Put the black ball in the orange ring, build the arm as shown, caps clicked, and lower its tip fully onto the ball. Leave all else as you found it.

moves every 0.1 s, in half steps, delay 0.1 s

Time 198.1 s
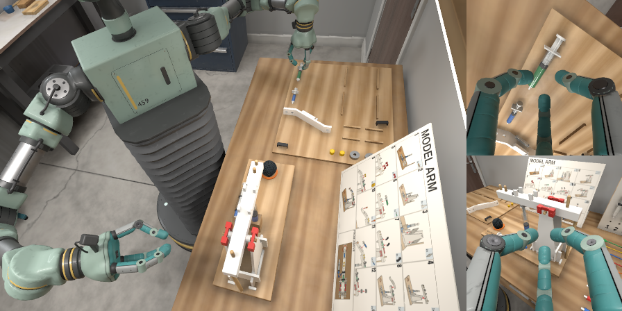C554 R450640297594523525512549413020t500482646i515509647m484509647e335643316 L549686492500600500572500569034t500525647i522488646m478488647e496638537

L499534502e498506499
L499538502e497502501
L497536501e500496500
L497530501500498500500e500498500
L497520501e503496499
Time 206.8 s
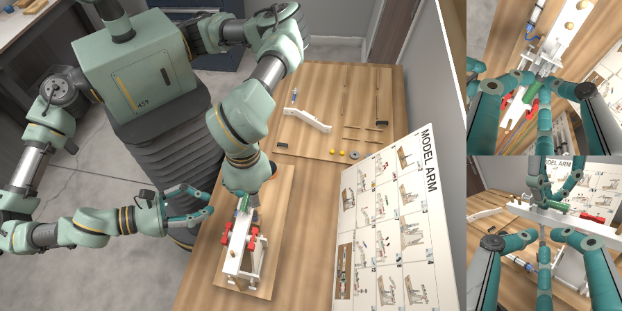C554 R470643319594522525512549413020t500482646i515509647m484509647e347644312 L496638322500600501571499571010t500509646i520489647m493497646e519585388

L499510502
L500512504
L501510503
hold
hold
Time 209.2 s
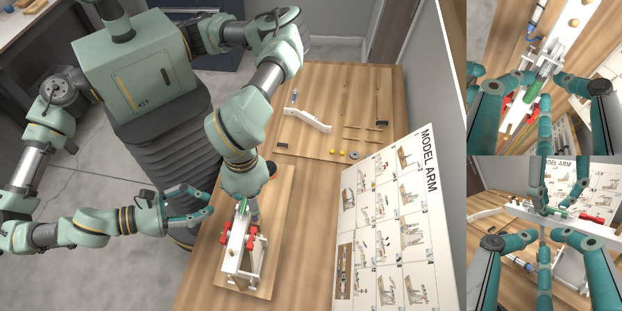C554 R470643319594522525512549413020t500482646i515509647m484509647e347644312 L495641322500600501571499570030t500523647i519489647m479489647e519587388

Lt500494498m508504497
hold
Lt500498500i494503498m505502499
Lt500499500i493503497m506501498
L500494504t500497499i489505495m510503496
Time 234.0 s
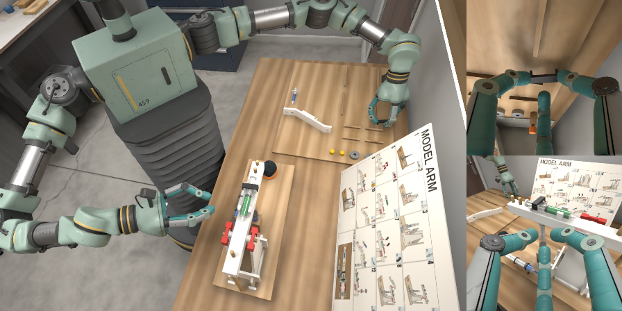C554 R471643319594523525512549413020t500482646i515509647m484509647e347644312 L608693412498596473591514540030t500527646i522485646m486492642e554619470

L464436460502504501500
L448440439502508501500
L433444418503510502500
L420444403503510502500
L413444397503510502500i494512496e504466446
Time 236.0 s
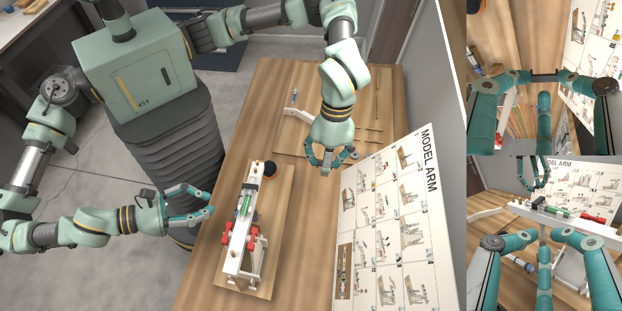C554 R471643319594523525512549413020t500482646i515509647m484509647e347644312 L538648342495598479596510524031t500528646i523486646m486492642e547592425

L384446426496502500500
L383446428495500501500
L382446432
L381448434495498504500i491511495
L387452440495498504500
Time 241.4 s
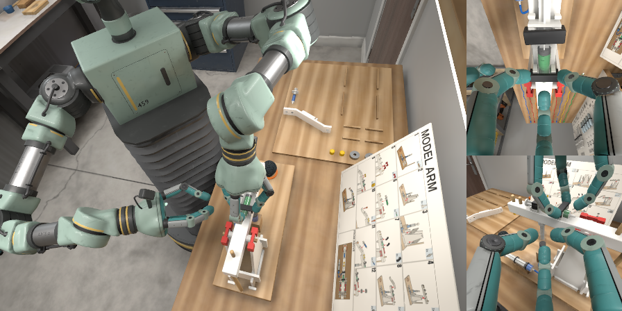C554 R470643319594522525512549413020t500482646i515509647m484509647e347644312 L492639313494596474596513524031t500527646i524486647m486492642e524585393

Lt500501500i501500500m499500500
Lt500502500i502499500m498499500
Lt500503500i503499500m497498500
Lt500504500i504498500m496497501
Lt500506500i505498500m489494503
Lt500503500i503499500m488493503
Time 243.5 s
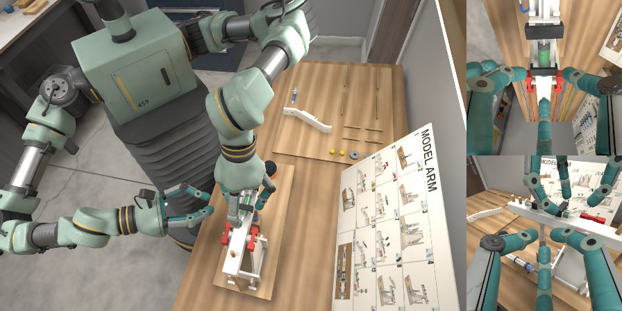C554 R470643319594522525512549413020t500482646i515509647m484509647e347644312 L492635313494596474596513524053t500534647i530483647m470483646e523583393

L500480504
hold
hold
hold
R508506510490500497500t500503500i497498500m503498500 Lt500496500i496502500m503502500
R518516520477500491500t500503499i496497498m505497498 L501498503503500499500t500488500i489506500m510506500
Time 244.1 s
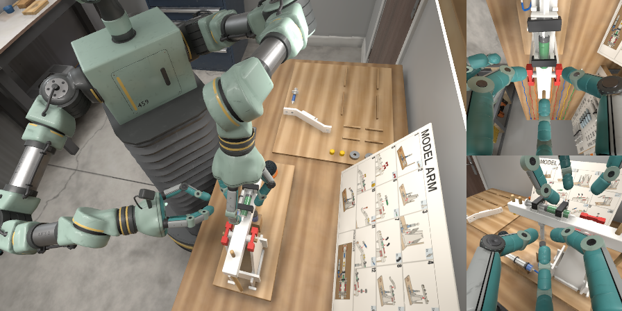C554 R470643319594522525512549413020t500482646i515509647m484509647e347644312 L492631313494596474596513524053t500534647i530483647m470483646e522581394

R533536534458498484500t500511495i485491492m515491492 L501498503505500499500t500488500i489506500
R547548547442498477500t500501500i497498499m503498499 L501500503508500498500t500488500i489506500m510506500
R552558557433496472500t500508497i490494495m510494495 L500500504511500497500t500492500i495503500m508504500
R553560564430496470500t500496503i505504504m495503504 L500500504511500497500t500493497i491505495m509505496
R550562572427498466500t500502500i497499499m503499499 L500500504511500497500t500497500i497502500m502501500
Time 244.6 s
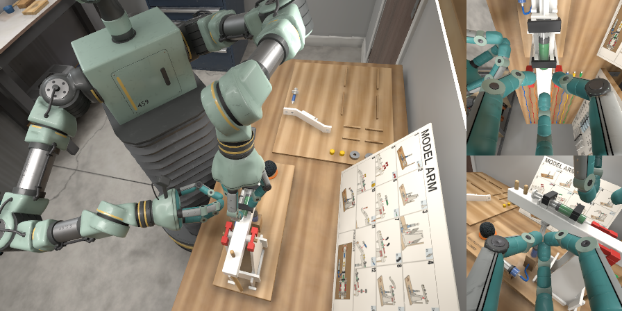C554 R478651325596517520517518403003t500489644i507504643m493504644e351650313 L492632313495598479596510525025t500519647i518490647m482490647e520580392

R552564577427500463500t500496502i505504503m495503503 L500502504511500497500t500496499i494504498m505503498
R553562576429502462500 L500502504511500497500t500488495i485509492m515508492
R556556571435502464500 L501502503511502497500t500499500i499500500m501500500
R564542557453502474500t500499501 L501502503511500497500t500493497i491505495m509505496
R572526543471502483500 L501500503511500497500t500506504i507496505m494497505
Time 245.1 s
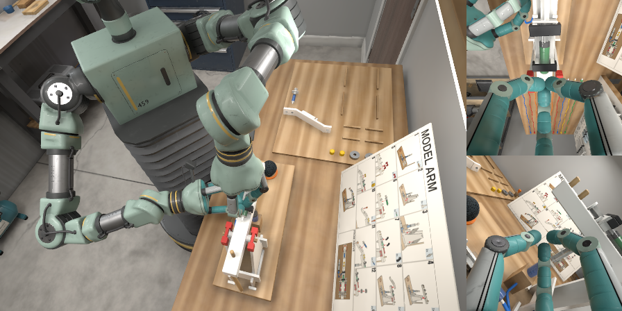C554 R489664340599500516515463408010t500486646i511506646m489506646e362673324 L492632314497599487597506525000t500509643i506497642m493496642e515579388

R579510528486502492500m499501500 L501502503511500497500t500499500i498501500m502501500
R579502519 L501502503511500497500t500505503i506496504m494497504
R575496515 L500502504511500497500m496498502
R565494513 L500500504509500496500
R545492511 L498500503508500498500
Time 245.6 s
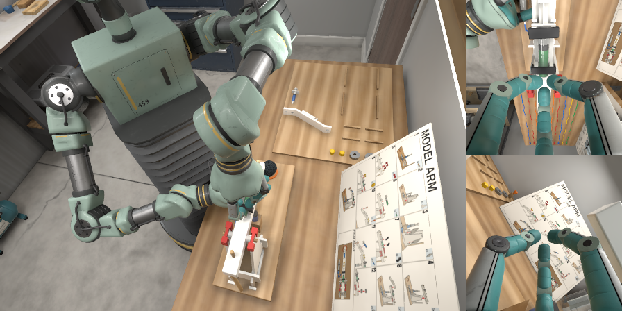C554 R505667346599494515510450414011t500486647i512507646m488507646e378682330 L492633314499600496597503525010t500514646i511494646m489494646e510579385

R526492506 L498500503505500499500
hold
L498500503501500498500
hold
hold
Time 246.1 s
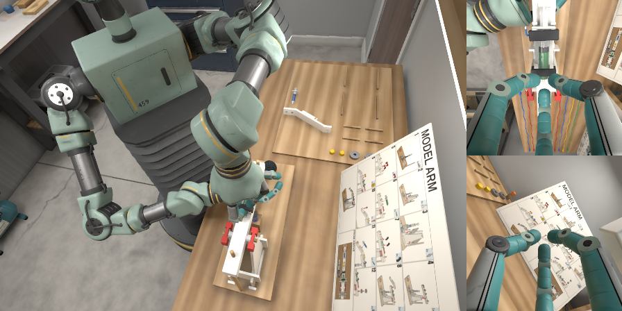C554 R512667347599495515511450414012t500486647i512507646m488507646e384681331 L492634314500600500597500525013t500515647i513493647m487493646e508579383

R498496503
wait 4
L498498503
hold
hold
R497492501498498499500 L498506503
R497488498 L496514502
R497488498 L498518503
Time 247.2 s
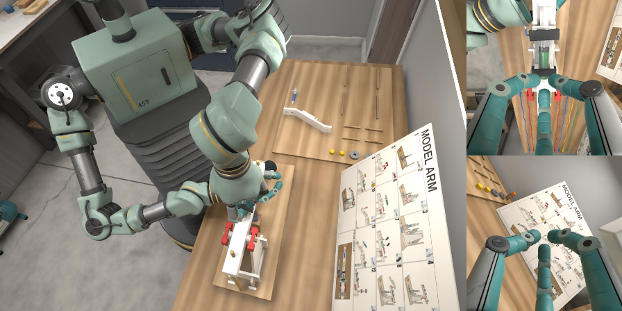C554 R511666347599495515511450414012t500486647i512507646m488507646e384681331 L492634314500600500597500525013t500515647i513493647m487493646e508579383

R499490502 L499516502
L501514503
R500492504 L500514504
R501492503 L498520503
R499492502e503500502 L499524502t500501500
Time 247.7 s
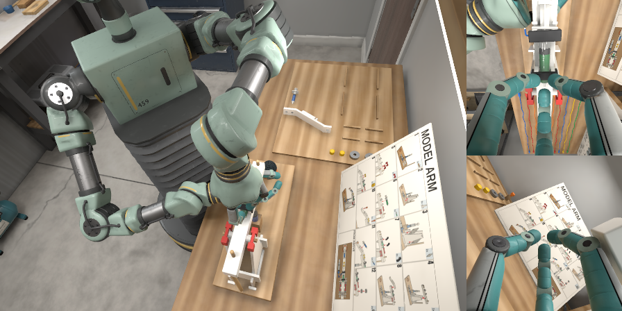C554 R511665347599494516511450414011t500486647i511507646m488507646e384680330 L492637314500600499597500526013t500514646i512492646m487493646e509581383

R500492500i503501501
Li501501501
R502496501 L501514503i502500501
R502498501i505502502 L501506503t500501501
R502500501i505503502 L501500503t500502501
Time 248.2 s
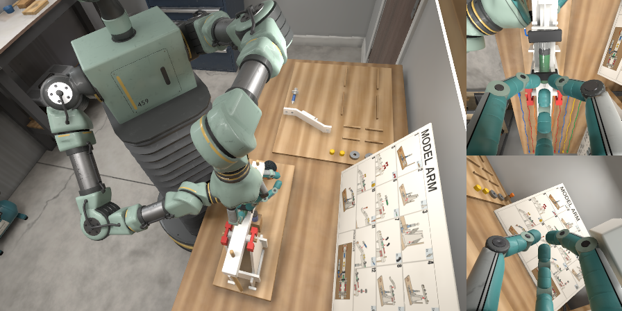C554 R511665347599494516511450414010t500486647i509505646m488507646e384681330 L491637314500600499597500526013t500514646i512492646m487493646e509581383

R499502502i505503502 L499492502t500502502i502501502
R499504502i504503501 L498482503
R498504503 L499474509
R498504503i500500499 L506476529
Ri498499499 L513484552t500499499i499500499
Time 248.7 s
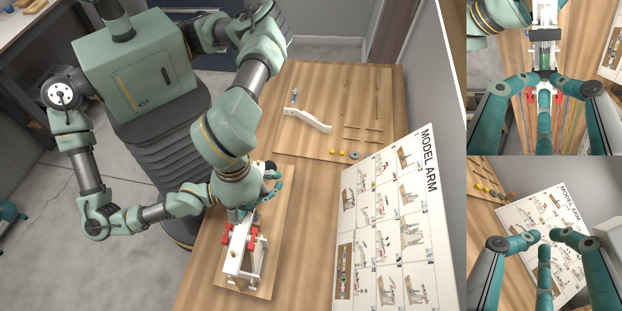C554 R511665346599494516511450414014t500486647i515508648m488507646e384681330 L492635314500600500597500525015t500516648i514493648m487493646e508580383

L519494570
Ri498499500 L520498572
R501496503 L515506553
R499492502 L506516529
R497490501 L499520509
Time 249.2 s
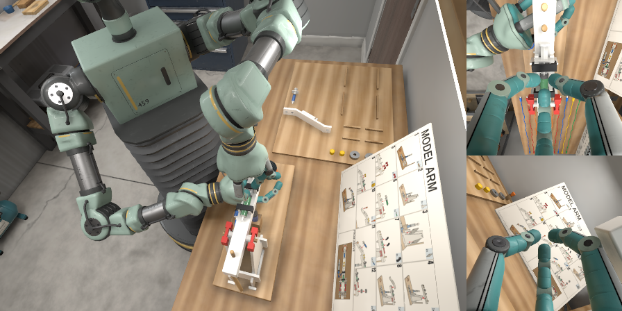C554 R511666347599494516511450414012t500486647i513507647m488507646e384681330 L495634326500600499597500525014t500515647i513493647m487493646e519577393

R497490501 L496518502
R499490502 L497514501
R498488503 L498514503
R500486504 L501518503
R498484503 L501522503i500499501
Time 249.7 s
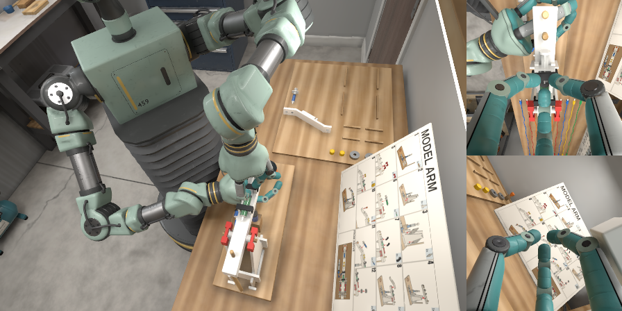C554 R511665347599494516511450414010t500486647i509506646m488507646e384681330 L495637327500600499597500525014t500515646i513493646m487493646e520578393

R501486503i504501501 L499522502
Ri507502501 Lt500500501
R502494501i509503502 L499514502
R501498503i510504503 L499508502i501499501
R501502503i512504503 L499500502
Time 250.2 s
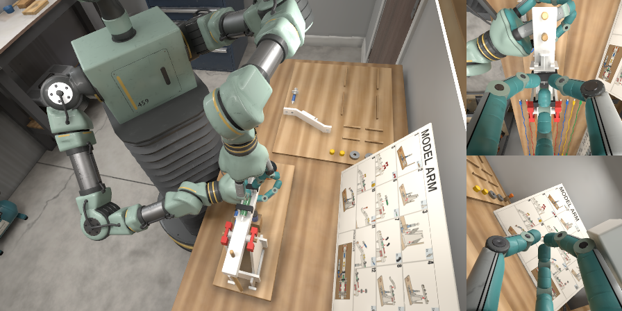C554 R511664347598493516511450414008t500486647i506505644m488507646e384681330 L495637327500600499597500526013t500515646i513492646m487493646e520578393

R501504503i511504503 L499492502i501500501
R499506502i510504502 L499484502t500501501
R499508502 L499474502500502500500i501500501
R497510501i501501500 L499460502
R498508503i497499500 L498454503
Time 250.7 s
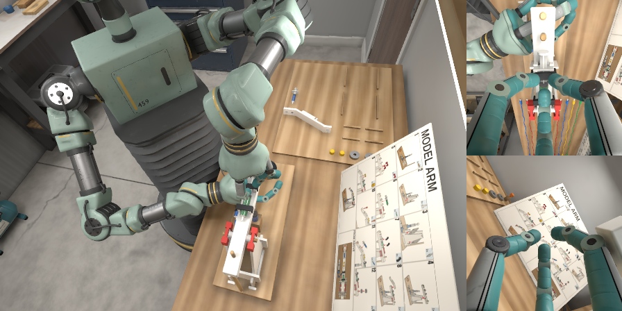C554 R511665347598494516511450414016t500486647i518509648m488507646e384681330 L495635327500600500597500525014t500515647i514492647m487493646e519577393

Ri494498499 L498464503t500500499
R498502503i495498499 Li499501499
hold
hold
Ri499499500
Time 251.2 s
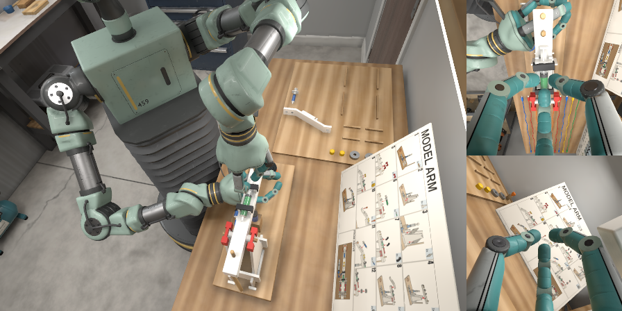C554 R511666347599494516511450414013t500486647i513508647m488507646e384681331 L495629327500600500597500525014t500515646i513492647m487493646e517574394

R499498502
hold
R499498502 L498488503t500505500i504497500m496497500
R499502502 L498476503
R492506502 L498462503
R478508501 L499456502m498499500
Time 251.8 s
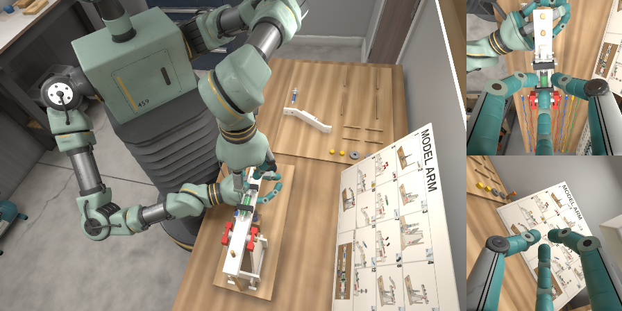C554 R511667346599494516511450414012t500486647i512507647m488507646e384681331 L495626327500600500597500525022t500520646i516490646m484490646e516572394

R457508498 L499462502
R436504494 L496476502i501500500
R421496488502500501500
R417488488505500503500
R423466484516498508500e429474479 L499498502
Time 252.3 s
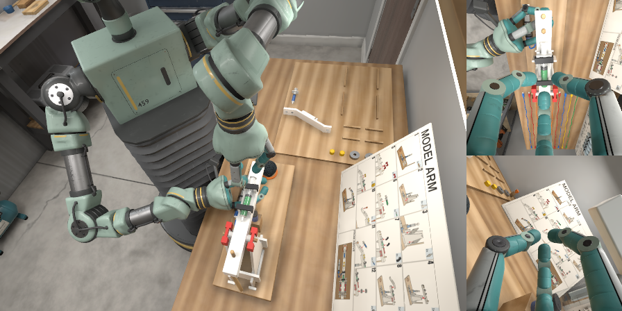C554 R500668345599495516511450414012t500486647i512507647m488507646e374681330 L495621327500600500597500525024t500520646i517490646m483490646e514570394

R437434481533496515500
R451402473552494522500
R461382468566494530500
R460386458573494534500
R448408443575496538500
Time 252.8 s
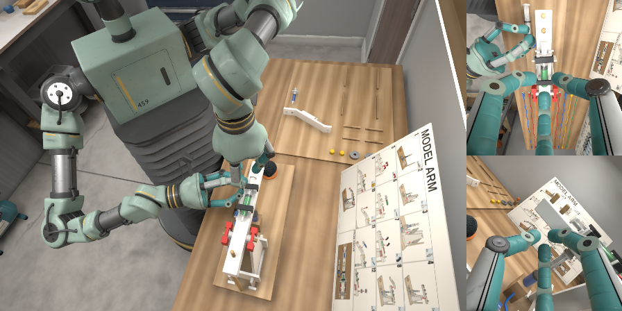C554 R488652338598504518519483403012t500486647i512507647m488507646e363672323 L495621327500600500597500525024t500520646i517490646m483490646e514570394

R435440426575500538500
R422466412573504537500
R426482417565504532500
R439490434548504524500
R461494460530502516500
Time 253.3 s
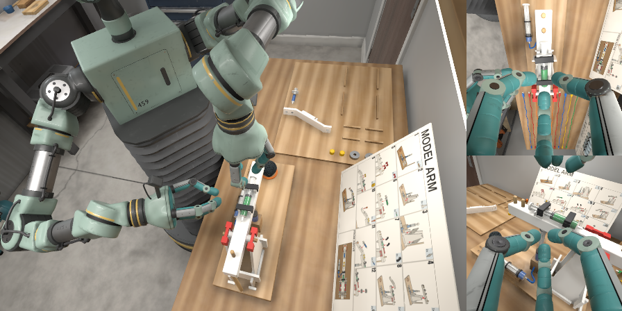C554 R473643321595519524515539409012t500486647i512507647m488507646e352655315 L495621326500600500597500525024t500520646i517490646m483490646e514570394

R482496483
R496498495505500503500
R501498503
hold
hold
hold
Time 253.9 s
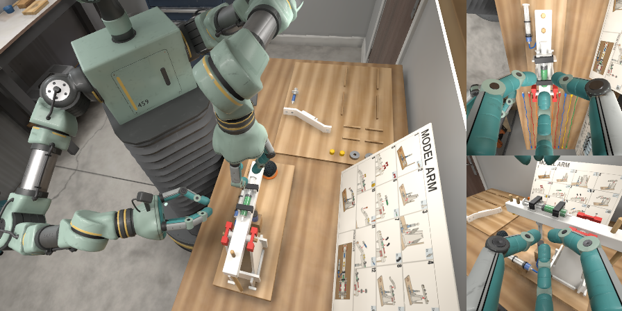C554 R470643317594522525512548413012t500486647i512507647m488507646e349653315 L495621326500600500597500525024t500520646i517490646m483490646e514570394

hold
R501498503
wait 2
R501498503 B499501500
B493507499
B484518499
B476527498
B476527498
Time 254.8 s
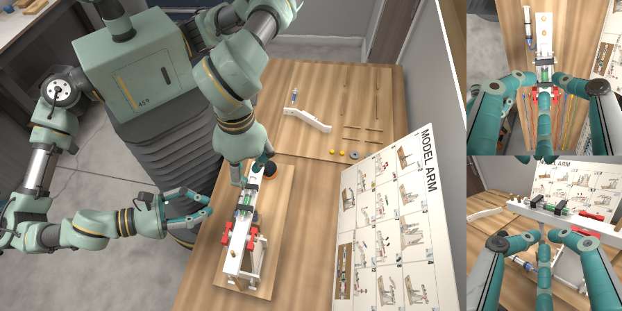C554 R471644321594521525512549414012t500486647i512507647m488507646e351653323 L496622331501600501597499524024t500520646i517490646m483490646e517570403

B482520499
hold
hold
hold
hold
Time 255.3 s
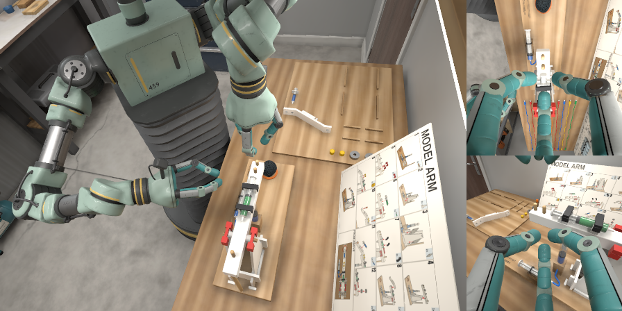C554 R474643332594522525511548413012t500486647i512507647m488507646e353653330 L499622341500600500597500524024t500520646i517490646m483490646e518571408

hold
hold
hold
hold
hold
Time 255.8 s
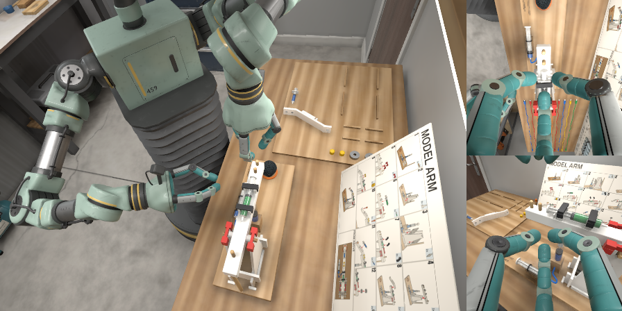C554 R474642333594522525512548413012t500486647i512507647m488507646e353653330 L499621342500600500597500524024t500520646i517490646m483490646e519570409

hold
hold
hold
L511506521500498500500
L522520534500494500500
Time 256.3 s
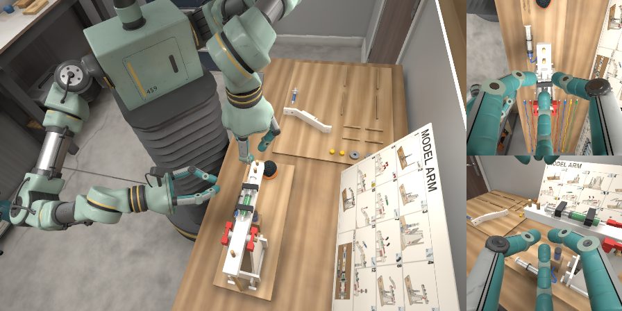C554 R473643331594522525512548413012t500486647i512507647m488507646e353653330 L499622340500600500597500524024t500520646i517490646m483490646e519570409

L541544557500490500500
L557560576500486500500
L570572593499482502500
L574576602499480502500
L575578605500480500500
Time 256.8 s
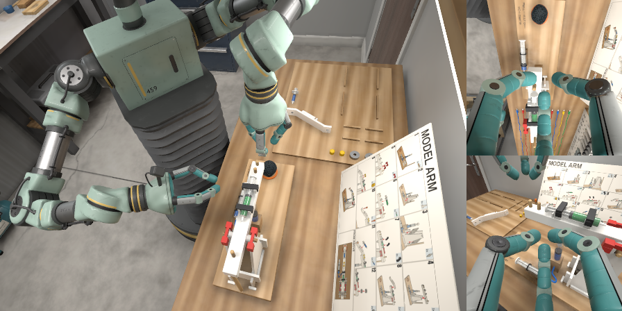C554 R474643331594522525512548413012t500486647i512507647m488507646e353653330 L507631352500600500595500532024t500520646i517490646m483490646e532574419

L575578605500480500500
L573580604500480500500
L573580604500480500500
L573578604500480500500
L573578604502480501500
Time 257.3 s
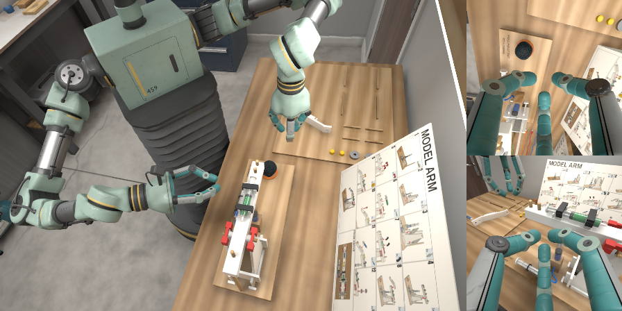C554 R474643332594522525511548413012t500486647i512507647m488507646e353653330 L524649374500600499589500546024t500520646i517490646m483490646e549586441

L574580602502480501500
L574580602500480500500
L574580602501480498500
L571578603501480498500
L571576600500480500500e506550604
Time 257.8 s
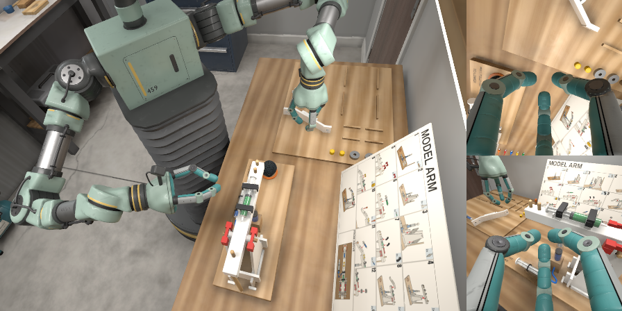C554 R474643332594522525511548413012t500486647i512507647m488507646e353653330 L540667396500600499581501559024t500520646i517490646m483490646e558599465

L566572596500482500500
L554558577500486500500
L537540555501490498500
L519522530501494498500
hold
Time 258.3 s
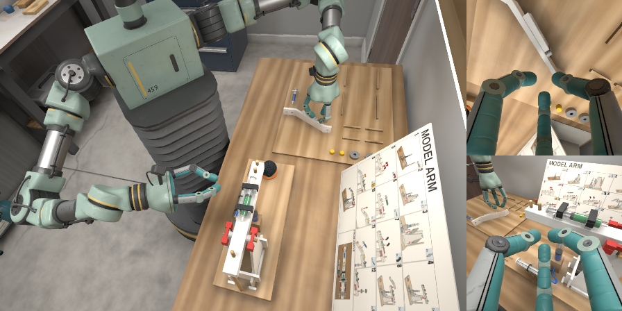C554 R474643332594522525511548413012t500486647i512507647m488507646e353653330 L553681415499600499573501568024t500520646i517490646m483490646e558609485

L500500504
hold
hold
hold
hold
L498496499
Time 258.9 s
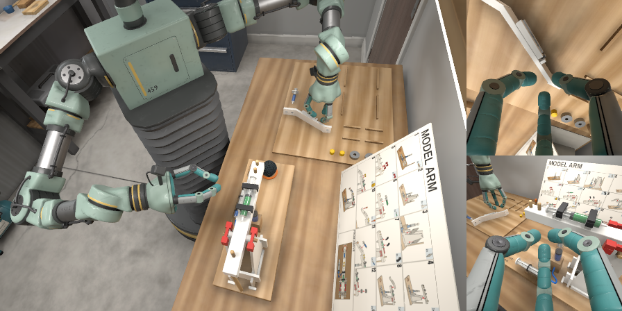C554 R474643332594522525511548413012t500486647i512507647m488507646e353653330 L554683417500600500572500569024t500520646i517490646m483490646e558610486

L497496498
hold
hold
L497496501
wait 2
L497502501
L497510501
L497522501
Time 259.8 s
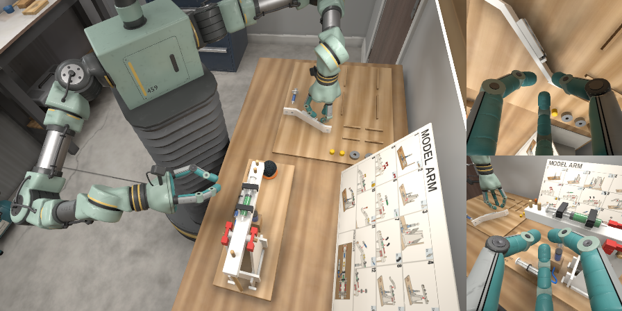C554 R474643332594522525511548413012t500486647i512507647m488507646e353653330 L554683416500600500572500569024t500520646i517490646m483490646e558610486

L497532498
L497538498
L497538501
L499532502500500500500
L499524502
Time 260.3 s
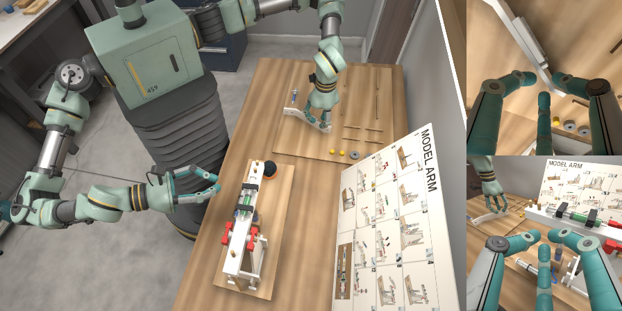C554 R474643332594522525511548413012t500486647i512507647m488507646e353653330 L554690416500600500572500569024t500520646i517490646m483490646e558613484

L497516501
L497508501
hold
hold
hold
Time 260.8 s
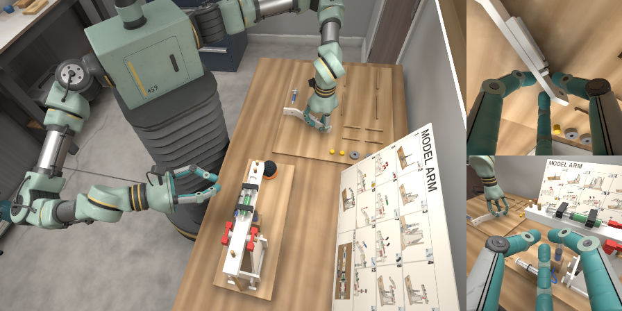C554 R474643332594522525511548413012t500486647i512507647m488507646e353653330 L554694416500600500572500569024t500520646i517490646m483490646e559613483

Lt500496500i496502500m504502500
hold
Lt500496500i496502500m504502500
Lt500496500i496502500m504503500
Lt500496500i496502500m504503500
Lt500496500i496503500m504503500
Lt500501500i496503500m500500499
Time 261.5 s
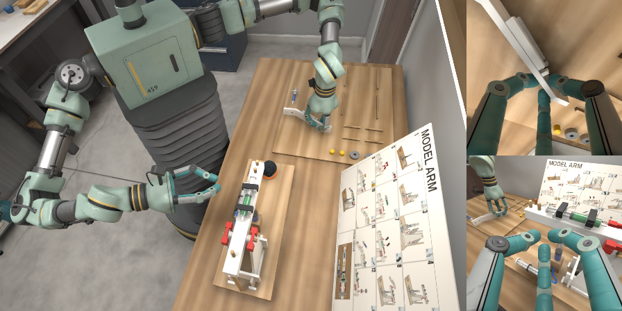C554 R474643332594522525511548413012t500486647i512507647m488507646e353653330 L554694416500600500572500569013t500515647i512492647m488493647e559613483

Li495503500
Li494504499
Li494504499
Lt500497499i496503498m502501500
Lt500491496i490506493m509505495
